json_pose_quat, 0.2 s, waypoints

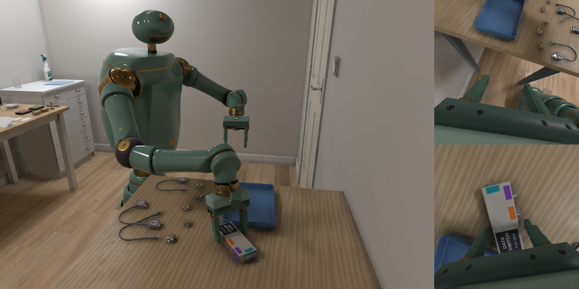R 586 -476 28, 15 -14 -98, -68 -73 0, 72. L 451 6 101, 16 -60 -79, -97 -25 0, 72. Camera 787 -1128 559, -32 87 -36, 94 34 -1
{"right": {"position": [0.586, -0.476, 0.028], "rotation": [0.038, 0.926, -0.363, 0.098], "gripper": 0.072}, "left": {"position": [0.451, 0.006, 0.101], "rotation": [0.199, 0.748, -0.578, 0.258], "gripper": 0.072}}

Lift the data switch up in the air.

{"right": {"position": [0.587, -0.477, 0.018], "rotation": [0.039, 0.924, -0.367, 0.101], "gripper": 0.073}, "left": {"position": [0.452, 0.006, 0.101], "rotation": [0.201, 0.747, -0.577, 0.262]}}
